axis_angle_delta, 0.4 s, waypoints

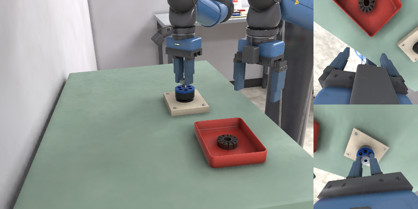R 387 -163 82, 0 0 -100, -10 -100 0, 25. L 401 59 95, 0 0 -100, -23 -97 0, 94. Base. Camera 1083 309 376, -70 -59 -40, -62 78 -6

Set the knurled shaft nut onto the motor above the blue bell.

right position: 0.0 0.0 -0.6; rotation: 0.07 -0.67 -0.74 0.1; gripper: 0.0
left position: 0.0 0.0 0.0; rotation: 0.91 0.33 0.24 0.1
base: 0.0 0.0 0.0
